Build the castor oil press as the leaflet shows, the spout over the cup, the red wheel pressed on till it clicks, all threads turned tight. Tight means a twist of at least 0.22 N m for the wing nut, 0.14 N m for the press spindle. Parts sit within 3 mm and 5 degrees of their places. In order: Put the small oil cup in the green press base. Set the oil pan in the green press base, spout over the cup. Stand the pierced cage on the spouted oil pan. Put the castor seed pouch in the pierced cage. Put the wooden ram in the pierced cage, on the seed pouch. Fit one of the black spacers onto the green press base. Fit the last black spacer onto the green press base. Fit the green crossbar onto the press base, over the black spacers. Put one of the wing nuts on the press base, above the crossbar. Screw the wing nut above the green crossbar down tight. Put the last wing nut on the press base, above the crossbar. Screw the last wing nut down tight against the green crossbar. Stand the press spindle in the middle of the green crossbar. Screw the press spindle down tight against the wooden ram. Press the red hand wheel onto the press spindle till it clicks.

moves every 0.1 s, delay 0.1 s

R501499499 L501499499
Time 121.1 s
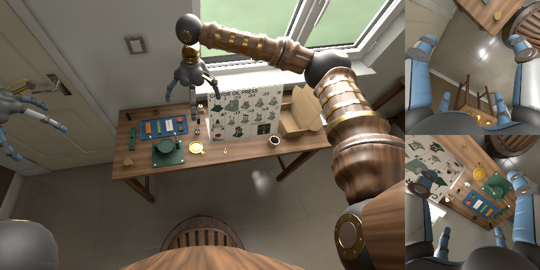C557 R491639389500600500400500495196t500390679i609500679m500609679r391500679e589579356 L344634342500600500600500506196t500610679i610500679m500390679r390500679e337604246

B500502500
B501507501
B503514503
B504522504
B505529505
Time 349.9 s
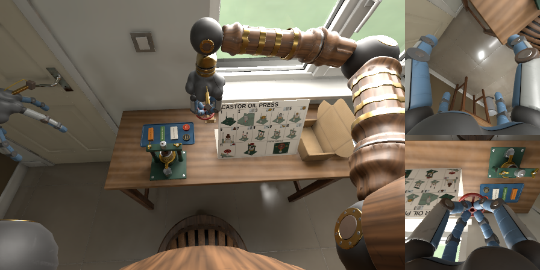C557 R498629362500600504425497566015t500483678i518500678m500518679r482500679e602568354 L343634342500600500600500506196t500610679i610500679m500390679r390500679e337604246

R451507479499500501500t500514492i481500489m497477486r522502487e452507515
R451509479e450507513
R452511480e450508510
R454514480e451510507
R457516482e454510504
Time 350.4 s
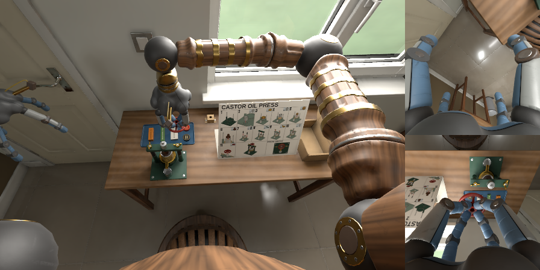C557 R471636351500600503425498567015t500483678i518500678m500518679r482500679e574572360 L343634342500600500600500506196t500610679i610500679m500390679r390500679e338604246

R465522484e464513502
R474524488e473514500
R486524493e486514499
R496523497e495515498
R501519498e499513498
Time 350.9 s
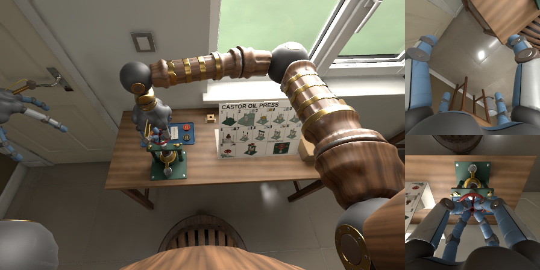C557 R458649346500600503425498567015t500483678i518500678m500518679r482500679e562578360 L344634342500600500600500505196t500610679i610500679m500390679r390500679e338604246

R502512499e500507499
R501506499
hold
hold
hold
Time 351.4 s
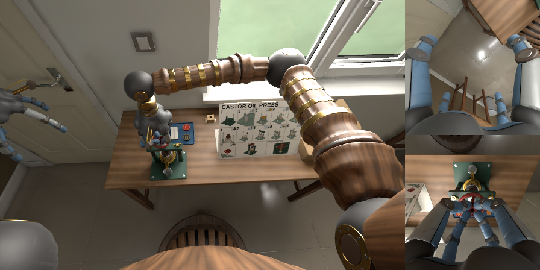C557 R458653346499600503425497566015t500483678i518500678m500518679r482500679e562580360 L344634342500600500600500506196t500610679i610500679m500390679r390500679e338604246

hold
hold
R502499499
hold
R502499499
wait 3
R501501499502500501500
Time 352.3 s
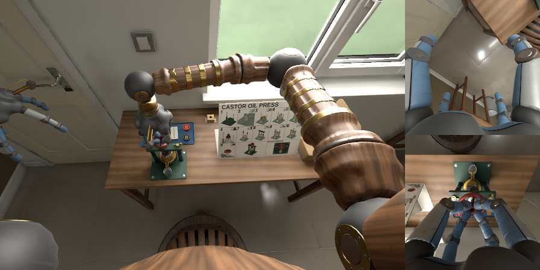C557 R458653346499600503425497566015t500483678i518500678m500518679r482500679e562580360 L344634342500600500600500506196t500610679i610500679m500390679r390500679e337604246

R501503498504500501500
R501506498503500500500
R501507499502500500500
R502506499
R502504499
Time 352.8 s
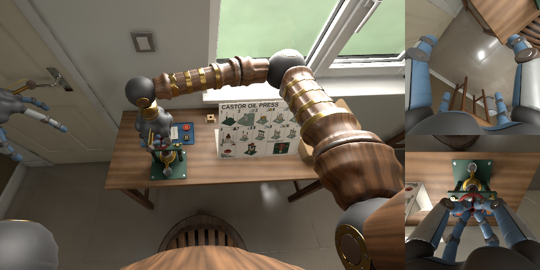C557 R458656346499600508425494566015t500483678i518500678m500518679r482500679e562582360 L344634342500600500600500506196t500610679i610500679m500390679r390500679e337604246

hold
Rt499514492m498476485r523502486
hold
hold
R501501499
R501504499
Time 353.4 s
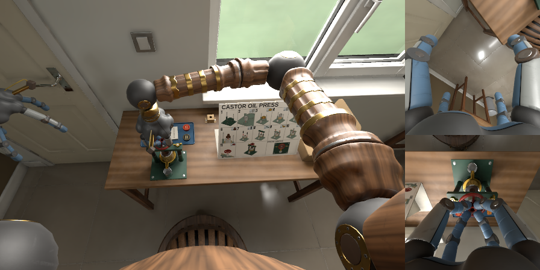C557 R458657346499600508425494566015t500483678i518500678m500518679r482500679e562582359 L344634342500600500600500506196t500610679i610500679m500390679r390500679e337604246

R501505499
R501504499
R501504499
R501505499
R501507499
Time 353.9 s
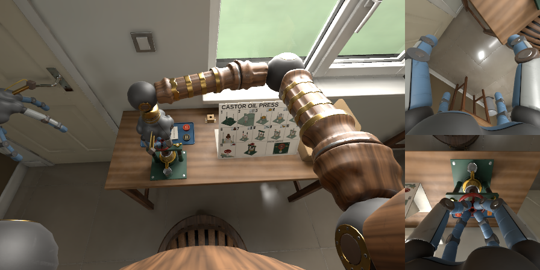C557 R458659346499600508425494566015t500483678i517500678m500518679r482501679e562584359 L344634342500600500600500505196t500610679i610500679m500390679r390500679e337604247

R501510499
R501512499e498504499
R501513499i480500488m500477486r522499487e498504499
hold
hold
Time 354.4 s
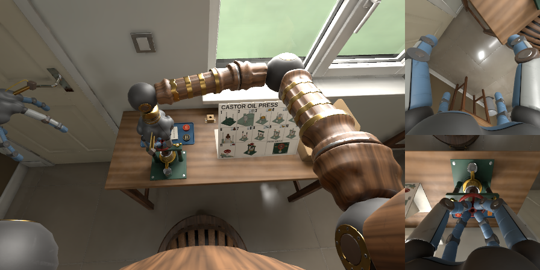C557 R458660347499600508425494566015t500484677i517501677m500518679r482501678e561584360 L343634343500600500600500506196t500610679i610500679m500390679r390500679e337604247

hold
hold
R501508499
R501504499
R501500499
R501496499
